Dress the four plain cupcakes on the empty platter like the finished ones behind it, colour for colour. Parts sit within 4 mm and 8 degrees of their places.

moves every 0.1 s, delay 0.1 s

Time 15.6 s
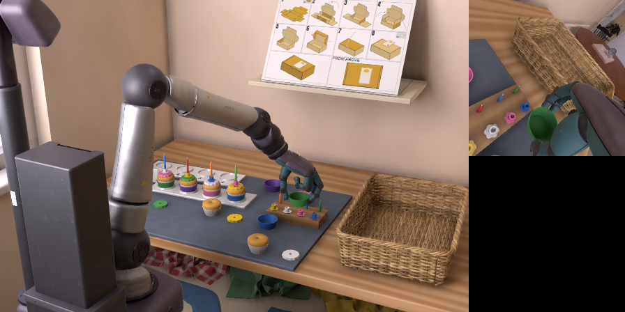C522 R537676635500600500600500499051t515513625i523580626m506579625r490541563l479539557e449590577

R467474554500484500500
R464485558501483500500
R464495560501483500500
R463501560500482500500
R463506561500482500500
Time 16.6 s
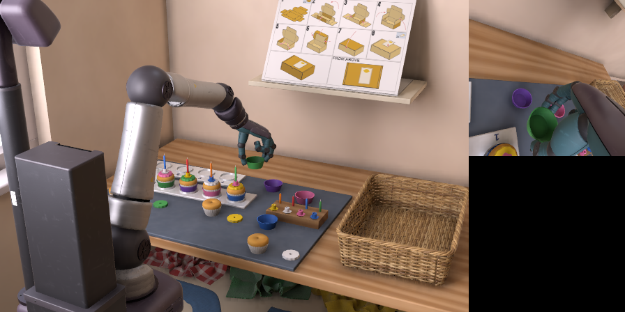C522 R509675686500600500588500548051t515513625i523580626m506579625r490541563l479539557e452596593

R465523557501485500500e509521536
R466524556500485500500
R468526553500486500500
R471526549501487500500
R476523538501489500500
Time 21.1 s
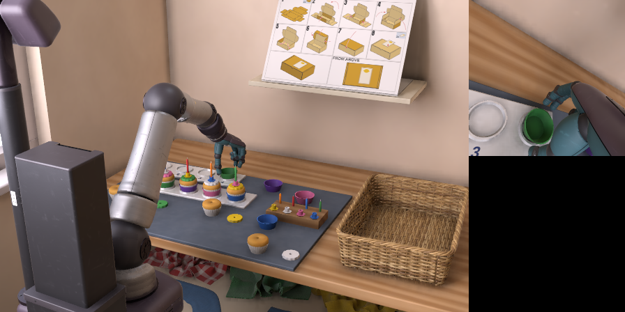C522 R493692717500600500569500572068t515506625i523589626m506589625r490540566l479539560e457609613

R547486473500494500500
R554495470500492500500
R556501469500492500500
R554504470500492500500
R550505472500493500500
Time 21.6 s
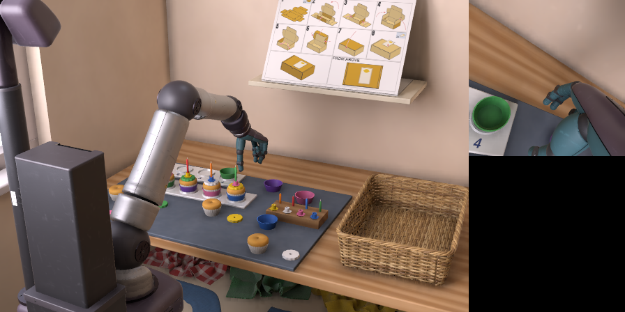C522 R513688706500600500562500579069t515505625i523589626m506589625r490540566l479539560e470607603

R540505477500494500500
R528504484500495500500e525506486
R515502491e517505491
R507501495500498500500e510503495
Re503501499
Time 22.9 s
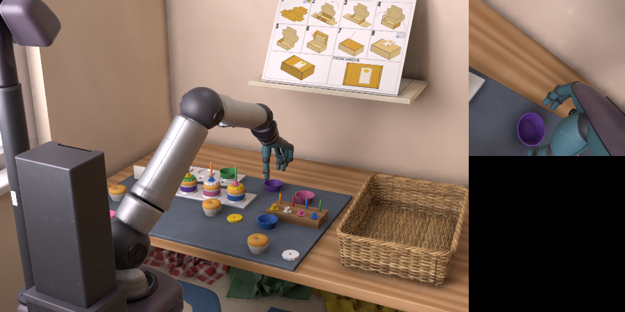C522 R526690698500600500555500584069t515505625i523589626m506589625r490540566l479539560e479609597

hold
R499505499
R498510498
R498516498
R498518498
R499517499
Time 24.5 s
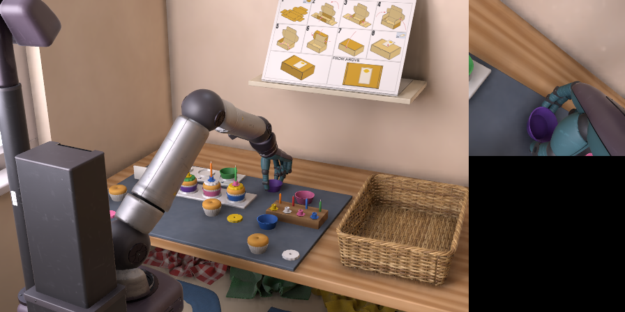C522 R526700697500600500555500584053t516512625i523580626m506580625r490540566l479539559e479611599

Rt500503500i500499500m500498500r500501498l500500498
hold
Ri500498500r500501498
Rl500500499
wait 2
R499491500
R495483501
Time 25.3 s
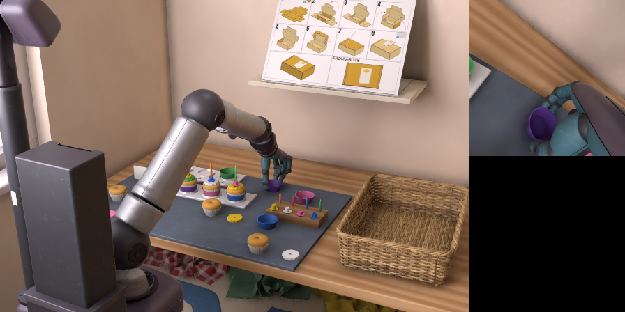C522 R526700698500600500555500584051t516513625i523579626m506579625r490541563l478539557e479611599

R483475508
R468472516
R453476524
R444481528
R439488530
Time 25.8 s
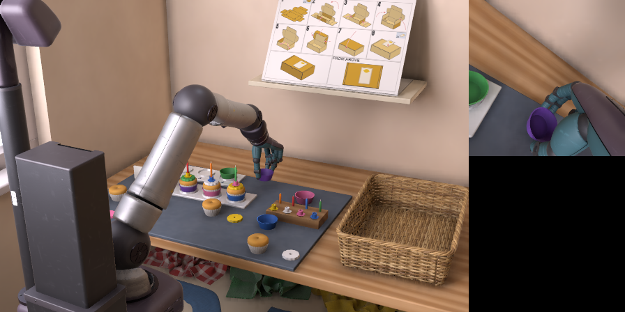C522 R517691702500600500555500584051t515513625i523579626m506579625r490541563l478539557e474608600

R438492531
R437495532
R437498532
R439501530e475510523
R444504528
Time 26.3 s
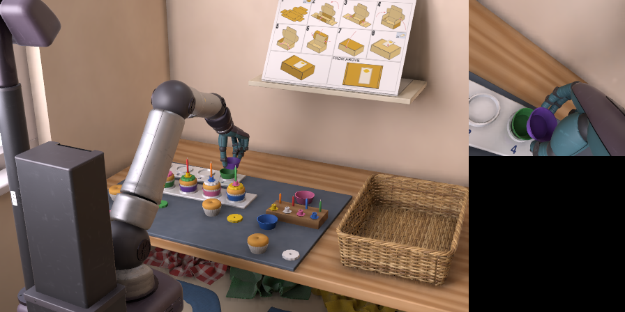C522 R489688718500600500555500584051t516513625i523579626m506579625r490541563l478539557e458609612

R455507522
R468508515
R483505507
R493502503
hold
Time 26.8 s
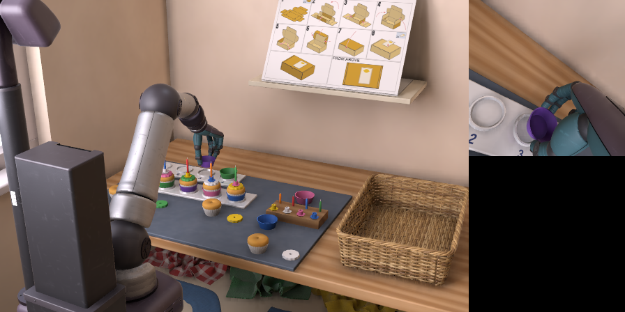C522 R473690727500600499555500583051t516513625i523579626m506579625r490541563l478539557e453612617

hold
hold
R499499497504500495500
R498499496507500491500
R497499496507500491500
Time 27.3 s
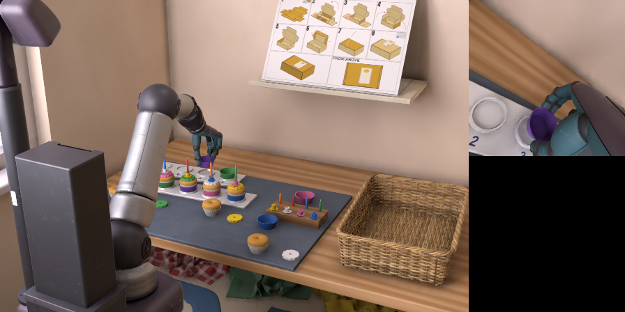C522 R473691727505600503555495583051t516513625i523579626m506579625r490541563l478539557e450611617

hold
hold
R502499499
hold
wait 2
R500503498
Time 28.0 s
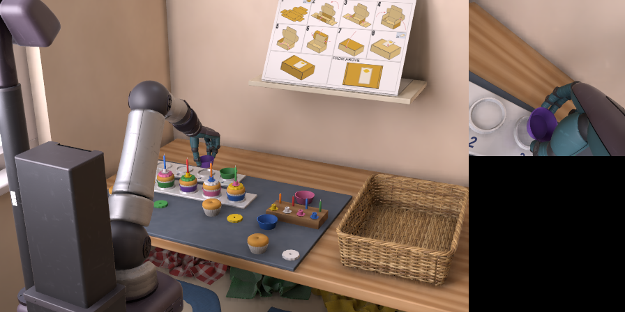C522 R473690727510599506555489583051t516513625i523579626m506579625r490541563l478539557e447609616

R500508498
R500513498
R500514499
R500513499
R500510499
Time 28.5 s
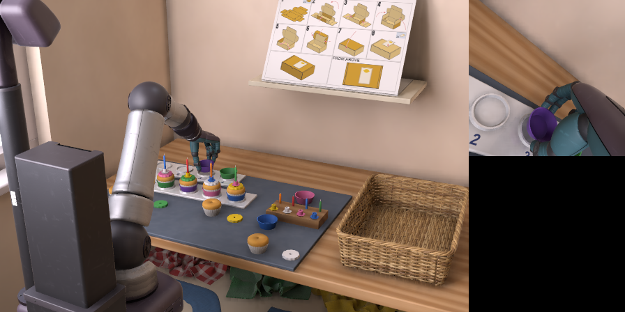C522 R473695726509599506555490583051t516513625i523579626m506579625r490541563l478539557e447611618

R500507499
R500504499
Rt500501500m500499500
Rt500498500i500501500m500501500
Rt500496500i500504500m500504500
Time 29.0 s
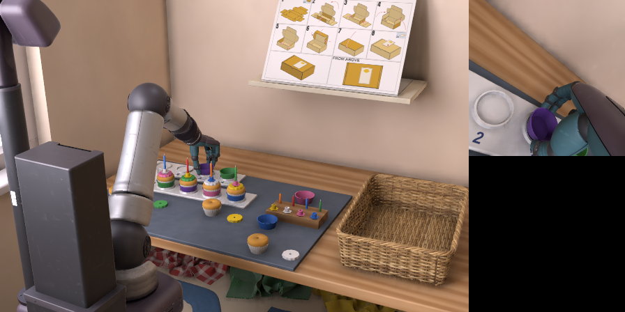C522 R472698727509599506555490583050t516514625i523578626m506579625r490541563l478539557e446611618

Rt500494500i500506500m500506500
Rt500496500i500506500r500500501l500500501
Rm500503500r500500502l500500502
hold
Rr500500502
Rl501500501
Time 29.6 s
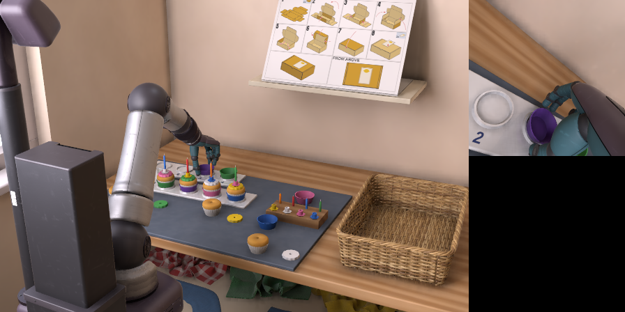C522 R472698727509599506555490583062t515508625i523585626m506585625r490540566l479539559e446611618

Rr500499501
hold
hold
hold
hold
R501499498
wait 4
R501491499t500496500i500503500m500504500
R502483498
R512474492m500503500
R523470484500500501500
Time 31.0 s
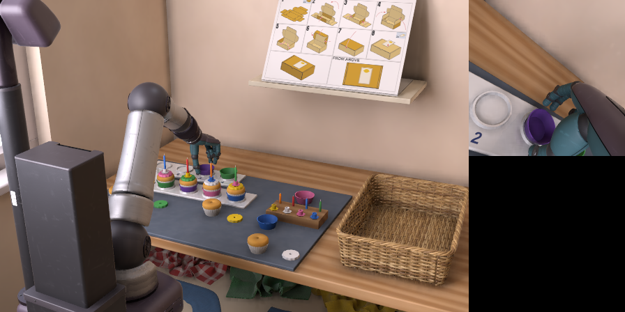C522 R473695726510599506555490583068t515505625i524588626m506589625r490540566l479539559e447610616

R538474474499500502500
R549481467
R555490464499500502500
R557495463499499502500
R558498462498500502500
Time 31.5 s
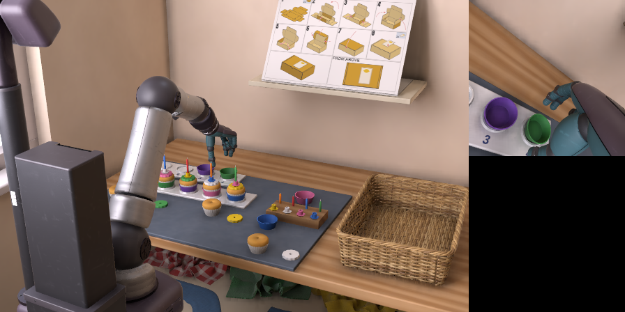C522 R490686714508600505555491583069t515504625i524588626m506589625r490540566l479539559e457604605

R558499462498500502500e534496475
R558500462498500502500
R558501462499500502500
R558502462499500502500
R557503462499500502500
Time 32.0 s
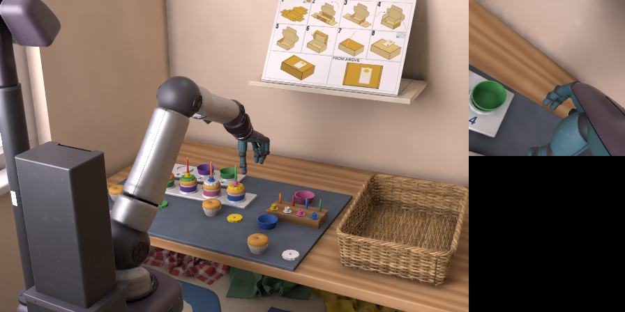C522 R512686700505600503555495583069t515504625i524588626m506589625r490540566l479539559e468602596

R558504462499500502500
R557505463499500502500
R555506464499500502500
R551507467499500502500
R541507473
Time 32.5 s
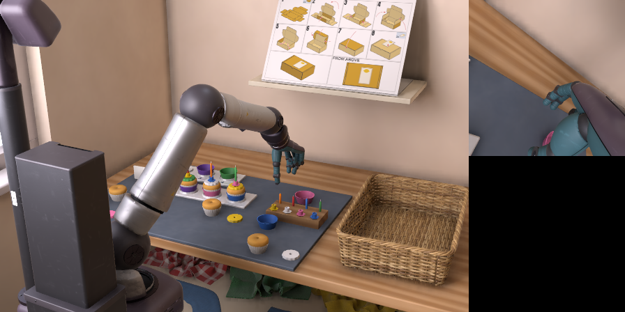C522 R538689682501600501555498584069t515504625i524588626m506589625r490540566l479539559e483606585

R529505480499500501500
R516502489
hold
R501500498
hold
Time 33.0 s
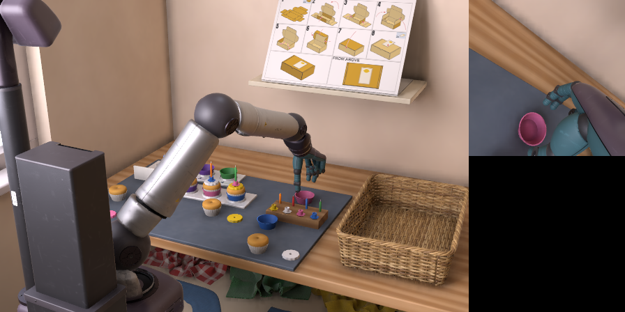C522 R548691675500600500555500584069t515504625i524588626m506589625r490540566l479539559e488608582

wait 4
R499499500
hold
hold
hold
R499505500
R499510500
R498516499
R499518499
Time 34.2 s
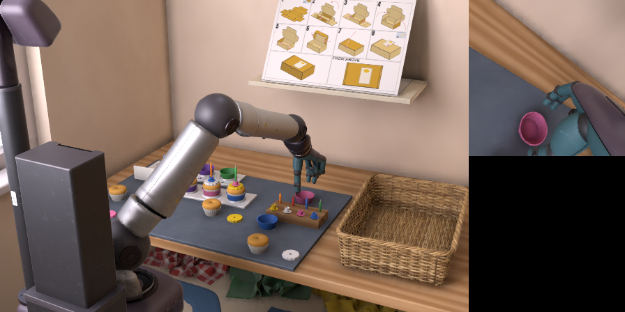C522 R547693676500600500555500584069t515504625i524588626m506589625r490540566l479539559e488609583

R499517499
R499514499t500504500i500496500m500495500
R499510499t500508500
R500506499t500503500m500495500
Rt500503500i500496500m500496500
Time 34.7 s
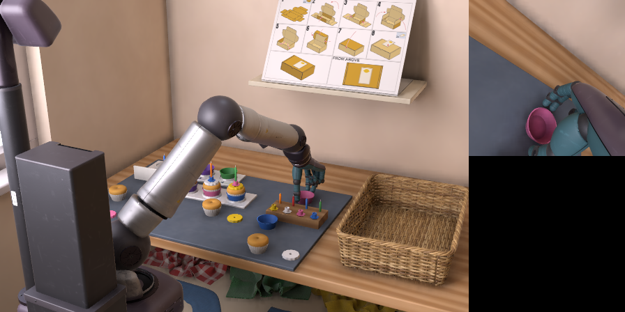C522 R547699675500600500555500584060t515509625i523585626m506585625r490540566l479539559e489610584

Rt500499500i500501500m500499500
Rt500502500i500500499m500499500r500500499l500500499
Rt500503500i500496500m500497500r500500501l500500501
Ri500496500
Rt500504500i500496500m500497500r500500501l500500501
Ri500499500r500500499l500500499
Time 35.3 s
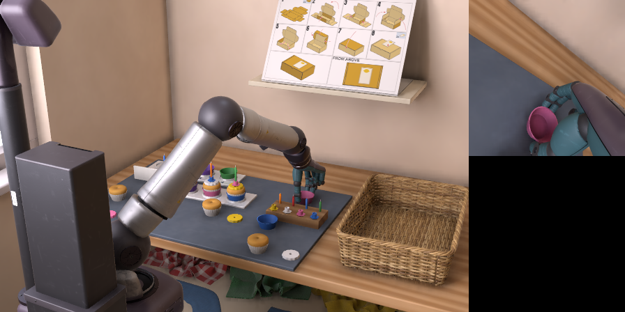C522 R547700675500600500555500584054t515512625i523581626m506580626r490540566l479539560e490611584

Rr500500498l500500498
Ri500499500m500498499r500500497l501500497
Ri500498500
Rr500501498
Rt500503499
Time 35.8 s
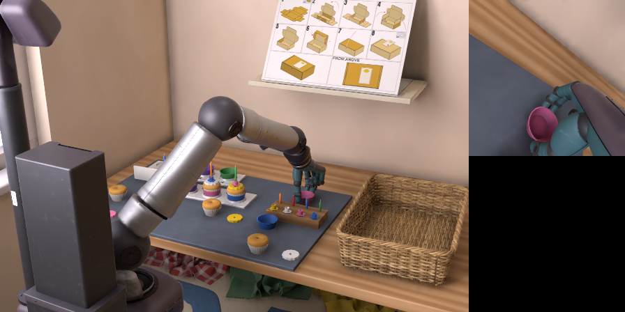C522 R547700675500600500555500584052t515513625i524580625m506579625r490540564l479539557e490611584

hold
R499498500
R498491500e501499497
R494483502
R482476510
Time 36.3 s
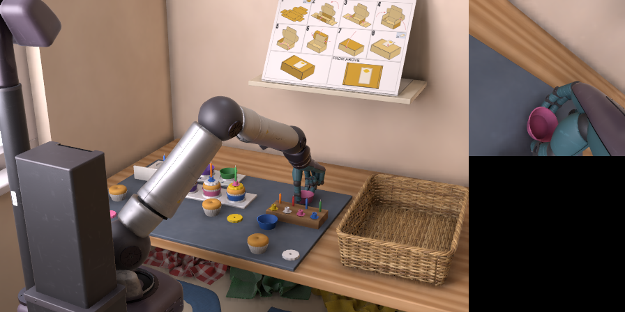C522 R547698676500600500555500584050t516514624i524579626m506579625r490541563l479539557e489610583

R467473519500499500500
R453476528
R445481532
R440486535
R438490536
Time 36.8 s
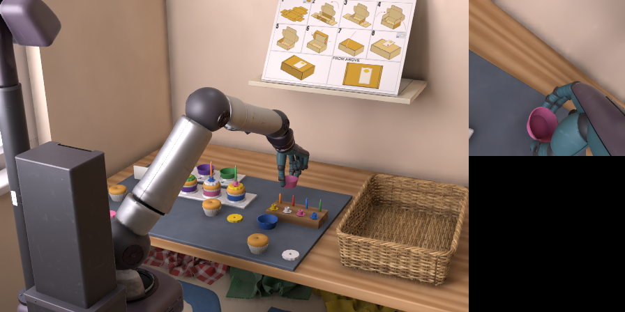C522 R531689686500600500554500584050t515514624i524579626m506579625r490541563l479539557e478605589

R438492536500499500500
R439494536
R439495536
R439497536e476504524
R438498536
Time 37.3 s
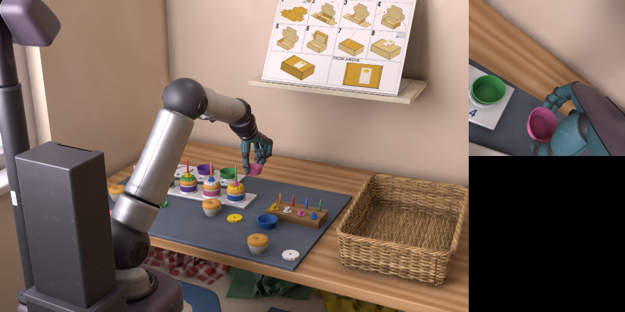C522 R506686702500600500554500584050t515514624i524579626m506579625r490541563l479539557e466603600

R439499536500499500500
R439499536
R439501536
R439502536
R439504536
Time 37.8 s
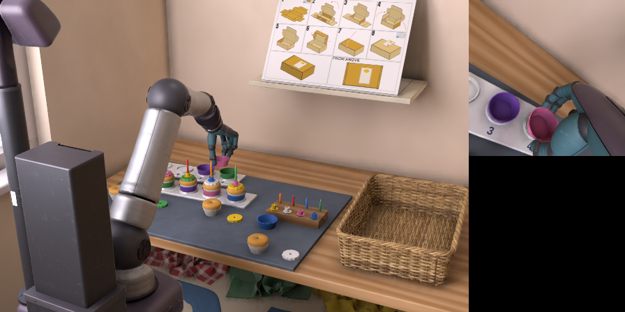C522 R480686719500600500553500585050t515514624i524579626m506579625r490541563l479539557e456608611

R441506535501499500500
R445508532
R456509525
R469508518
R484505509
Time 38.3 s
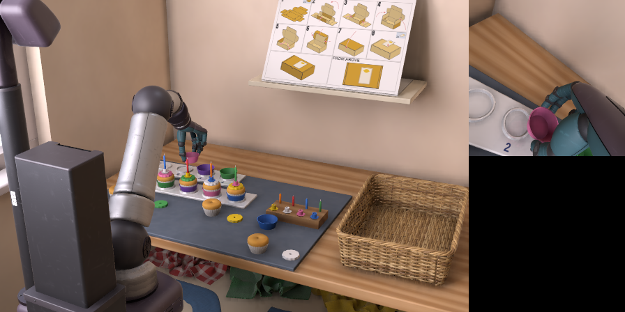C522 R458690733500600500552500585050t516514624i524579626m506579625r490541563l479539557e446616623

hold
R498499500
hold
hold
hold
hold
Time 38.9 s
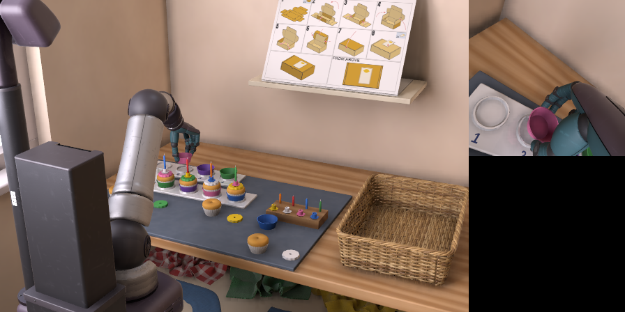C522 R455691735500600500552500585050t515514624i524579626m506579625r490541563l479539557e445617624

hold
R502499498
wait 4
R500503498
R500507498
R500512498
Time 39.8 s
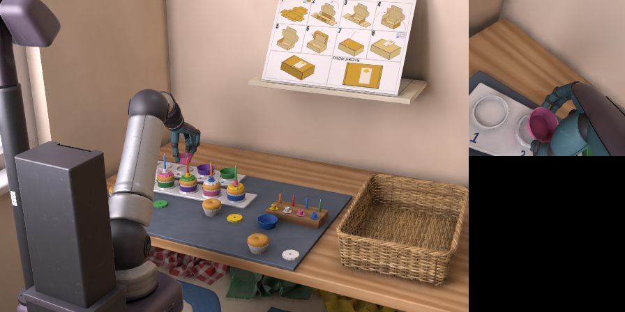C522 R455691735500600500552500585050t515514624i524579626m506579625r490541563l479539557e445617624

R501513499
R501512498
R501510498
R500507499
R500504499
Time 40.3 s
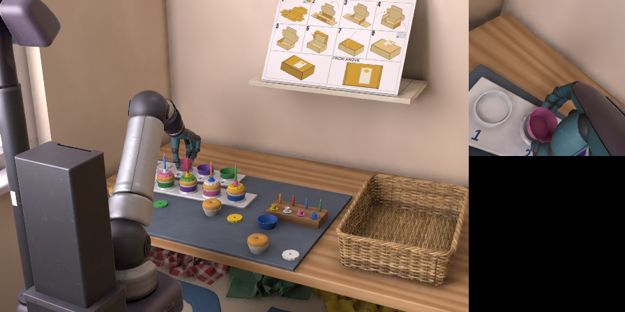C522 R455696735500600500552500585050t515514624i524579626m506579625r490541563l479539557e445618625

R500502499t500501500
Rt500499500i500501500m500501500
Rt500496500i500504500m500504500
Rt500495500i500506500m500506500
hold
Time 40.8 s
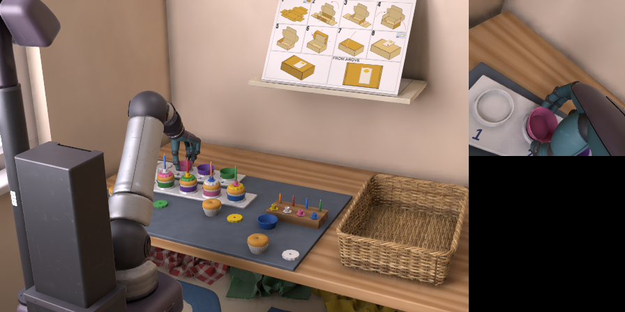C522 R455698735500600500552500585054t515512624i524581626m506581625r490541563l479539557e445618625

Rr500500502l500500501
Rl500500502
hold
Rr500500502l500500502
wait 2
R501490499t500496501i500504500m500504501
R501480498
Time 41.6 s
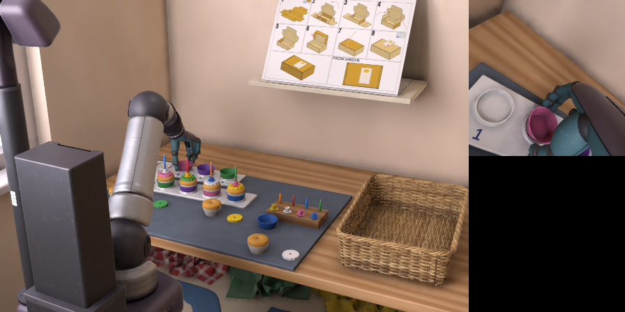C522 R455698735500600500552500585061t515508624i524585626m506585625r490541566l479539560e445618625

R502462496500504500500t500497500e503492493
R504450493500507500500m500501500
R510441484500511500500
R517441475500513500500
R526449462500515500500
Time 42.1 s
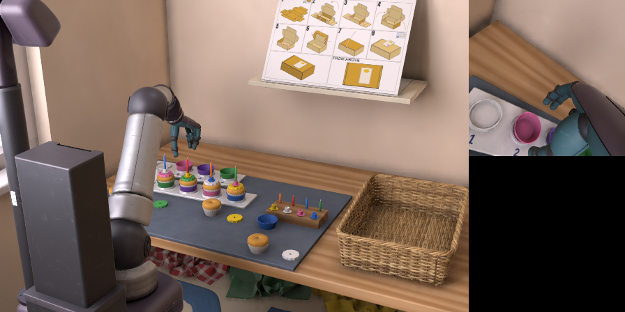C522 R457680732500600500559500581069t515505624i524589626m506589626r490541566l479539560e445612619

R532461453500516500500
R537475446500517500500
R539485442500518500500
R541495440500520500500
R541501440499521500500
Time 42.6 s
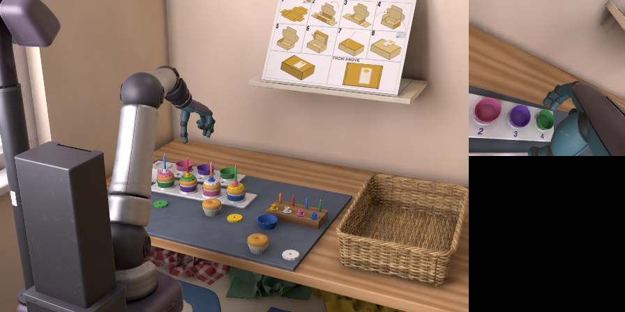C522 R470667711500600501577499564069t515505624i524589626m506589626r490541566l479539560e444599602

R541506440499521500500
R540510440499521500500
R540513440500521500500
R540515441500521500500
R540517442500521500500
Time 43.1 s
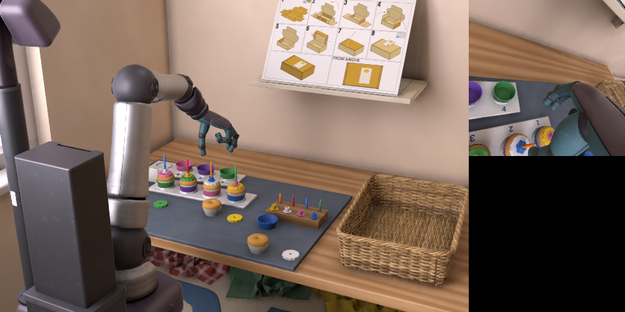C522 R487671686500600501593500537069t515505624i524589626m506589626r490541566l479539560e443593589

R540519442499521500500
R539521443499521500500
R538522443499520500500
R538523443500519500500
R538524443500518500500
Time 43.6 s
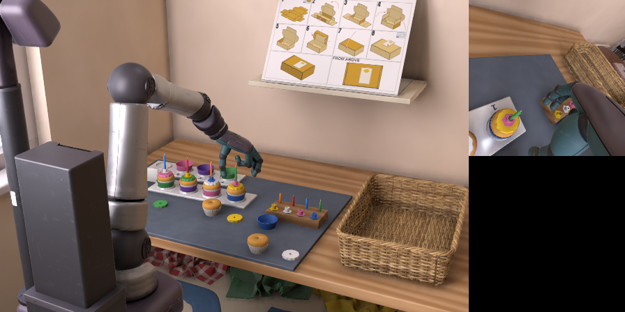C522 R503679662500600500600500507069t515505624i524589626m506589626r490541566l479539560e442591582

R537524445500516500500
R534523449500515500500
R527519459500513500500
R520514470500512500500
R511508483
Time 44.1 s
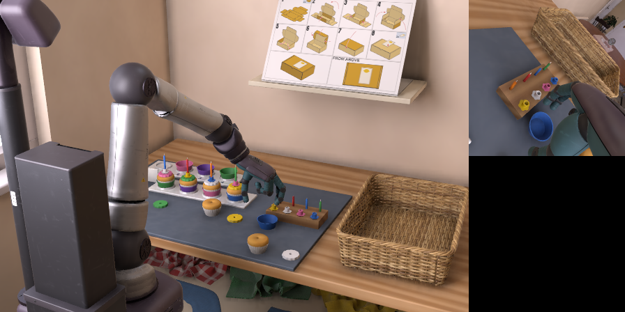C522 R516689641500600501599500485069t515505624i524589626m506589626r490541566l479539560e444590581

hold
R501501497
hold
hold
hold
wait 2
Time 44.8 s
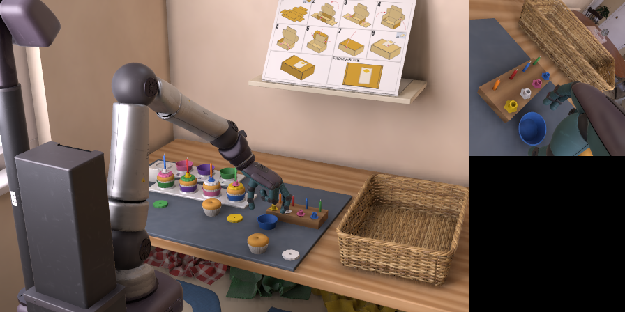C522 R518691638500600500598500480069t515505624i524589626m506589626r490541566l479539560e445591582

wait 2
R499505500
R499510500
R500516500e507503508
R500518499
R500517499
R500514499t500506500i500496500m500495500
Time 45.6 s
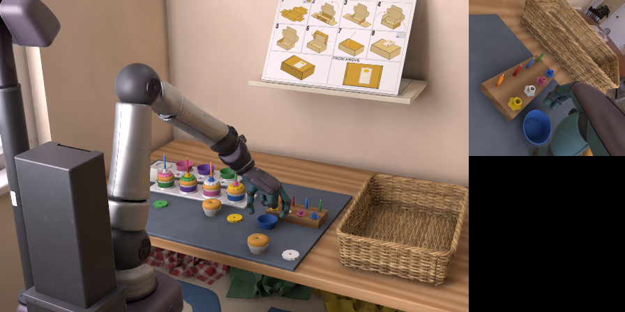C522 R518695638500600500598500480069t515505624i524589626m506589626r490541566l479539560e446591584

R500510499
R500506499i500496500m500495500
Rt500504500i500496500m500496500
R500501499t500502500i500499500m500499499
Rt500503500i500499500m500499499r500500498l500500498
